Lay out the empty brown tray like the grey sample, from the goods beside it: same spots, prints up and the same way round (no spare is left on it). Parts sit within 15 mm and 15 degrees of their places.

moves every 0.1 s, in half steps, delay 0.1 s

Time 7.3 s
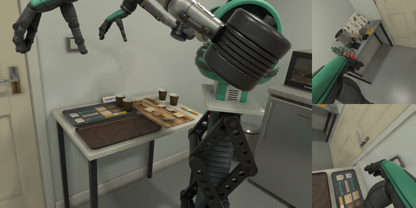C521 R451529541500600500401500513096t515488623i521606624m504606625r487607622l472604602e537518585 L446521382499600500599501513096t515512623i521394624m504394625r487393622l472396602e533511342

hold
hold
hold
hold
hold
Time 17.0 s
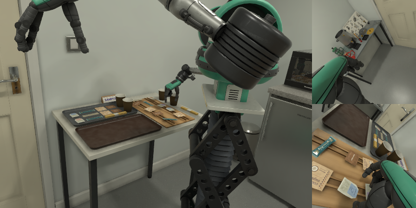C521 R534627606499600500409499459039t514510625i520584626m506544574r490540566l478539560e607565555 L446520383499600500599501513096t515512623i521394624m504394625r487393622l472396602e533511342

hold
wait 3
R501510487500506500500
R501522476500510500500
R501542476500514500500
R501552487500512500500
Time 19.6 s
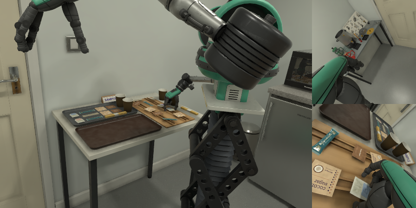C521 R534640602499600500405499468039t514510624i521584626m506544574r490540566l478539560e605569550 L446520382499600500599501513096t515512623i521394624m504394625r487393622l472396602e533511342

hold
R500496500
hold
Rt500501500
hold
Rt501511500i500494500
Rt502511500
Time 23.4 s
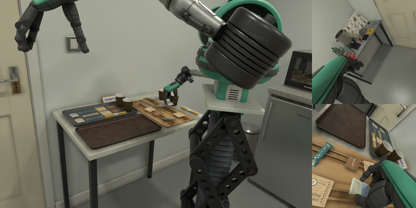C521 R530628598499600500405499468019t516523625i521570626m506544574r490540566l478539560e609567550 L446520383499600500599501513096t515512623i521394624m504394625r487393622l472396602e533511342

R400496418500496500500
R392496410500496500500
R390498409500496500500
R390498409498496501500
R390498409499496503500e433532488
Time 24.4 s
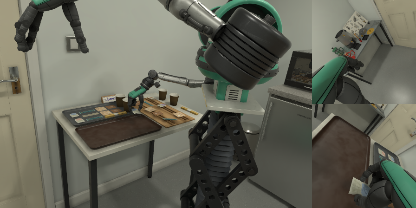C521 R477627554499600500408499460019t516523625i521570626m506544574r490540566l478539560e581579545 L446520383499600500599501513096t515512623i521394624m504394625r487393622l472396602e533511342

R391498408501494502500
R391498408501494502500
R391500406499494503500e401488480
R391504406e397478490
R392512410501496502500e393464502
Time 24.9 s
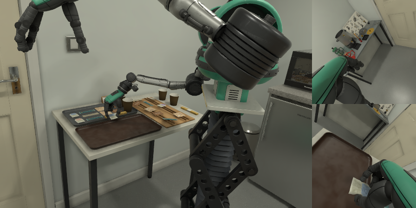C521 R449627530499600500410499456019t516523625i521570626m506544574r490540566l478539560e556580539 L446520382499600500599501513096t515512623i521394624m504394625r487393622l472396602e533511342

R398524414e390452501
R416538432498498501500e403450494
R440550453e425460479
R469550476499500503500e455478475
R490540491
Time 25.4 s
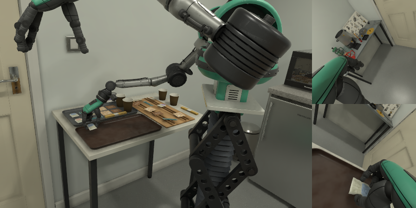C521 R428636513500600500411500454019t516523625i521570626m506544574r490540566l478539560e530569537 L446521382499600500599501513096t515512623i521394624m504394625r487393622l472396602e533511342

R503524501
hold
hold
hold
hold
hold
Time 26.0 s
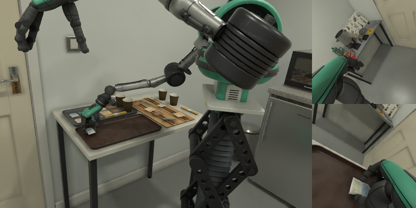C521 R427640513499600500411499454019t516523625i521570626m506544574r490540566l478539560e528568534 L446520383499600500599501513096t515512623i521394624m504394625r487393622l472396602e533511342

Rt499491500i500503500
hold
hold
Ri500503500
Ri500503500
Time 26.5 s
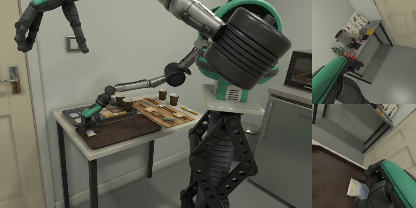C521 R427640513499600500411498454027t515516625i521572626m506544574r490540566l478539560e528568534 L446520383499600500599501513096t515512623i521394624m504394625r487393622l472396602e533511342

Ri500503500
Ri500503500
Ri500503500
Ri500503500
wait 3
R500496500t500503500i494499500
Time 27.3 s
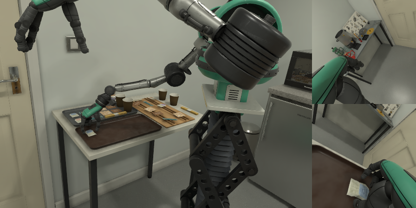C521 R427640513499600500411499454032t515514625i521579626m506544574r490540566l478539560e528568534 L446520383499600500599501513096t515512623i521394624m504394625r487393622l472396602e533511342

R500492500t500506500i494494500
R500476500i495491500
R503458503500502500500t500505500i499495500
R512436523500508500500t500505500i500496500
R525424550499516498500t500507499i501492498m500500499r500500499l500500499
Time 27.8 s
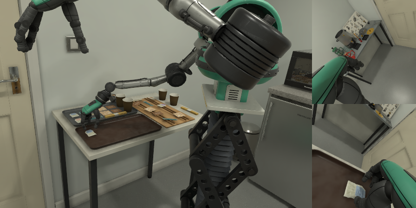C521 R428634513498600500411498455022t515521625i515572626m506544574r490540566l478539560e529568536 L446520382499600500599501513096t515512623i521394624m504394625r487393622l472396602e533511342

R538426584499526498500t500501500i500498500m500501500r501500500l501500500
R551442609499532498500t499500500i499501500m500500501r501500500
R559460625499538498500t500499500m500500501r500500501
R561472629499540498500r499500500
R560484631499544498500
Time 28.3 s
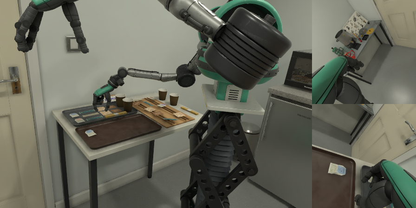C521 R439619537499600500402499480018t515524624i515570626m506544575r491540566l479539560e544572550 L446520383499600500599501513096t515512623i521394624m504394625r487393622l472396602e533511342

R560490631500546500500
R560494631500548500500
R560496631501548497500
R560500631501548497500
R559502629500548500500
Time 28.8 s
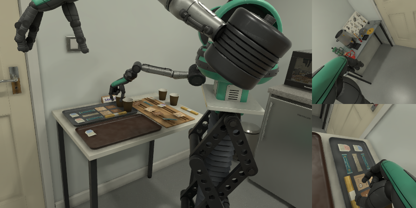C521 R454616570499600500402499520018t515524624i515570626m506544575r490540566l479539560e561572559 L446520383499600500599501513096t515512623i521394624m504394625r487393622l472396602e533511342

R559502629500548500500
R559502629499548498500
R559502629501546497500
R560504631502544499500
R560510631502542499500
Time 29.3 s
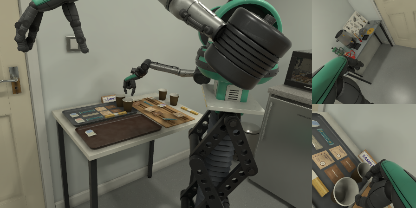C521 R469616602499600500418499557018t515524624i515570626m506544575r490540566l479539560e570570563 L446520383499600500599501513096t515512623i521394624m504394625r487393622l472396602e533511342

R559518629502538499500
R553528619502532499500
R546538602500526500500
R530544568500518500500
R517542536502510499500
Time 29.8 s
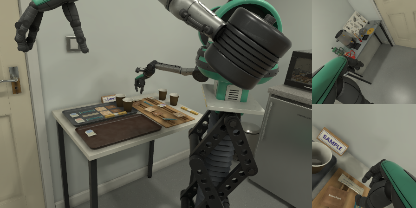C521 R481622630499600500437499577018t515524624i515570626m506544575r490540566l479539560e570568567 L446520383499600500599501513096t515512623i521394624m504394625r487393622l472396602e533511342

R505526511502504499500
R501510502502502499500
hold
hold
hold
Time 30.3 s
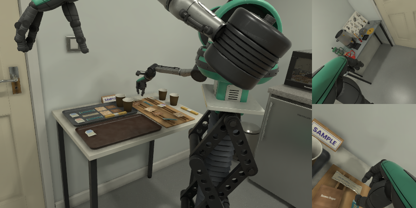C521 R483628635499600501441499580018t515524624i515570626m506544575r490540566l479539560e568568566 L446520383499600500599501513096t515512623i521394624m504394625r487393622l472396602e533511342

hold
hold
R500500500
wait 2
Rt499496500i503503500
hold
Ri503503500
Ri504501500
hold
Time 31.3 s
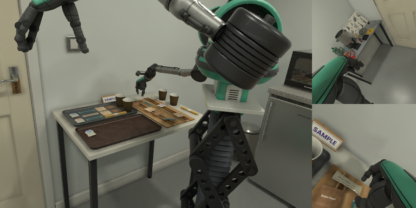C521 R483628635499600501441499580023t515521624i518573626m506544575r490540566l479539560e568568566 L446520383499600500599501513096t515512623i521394624m504394625r487393622l472396602e533511342

R500500500
hold
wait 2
R489510505500506500500
R478522509500512500500
R478540509500518500500
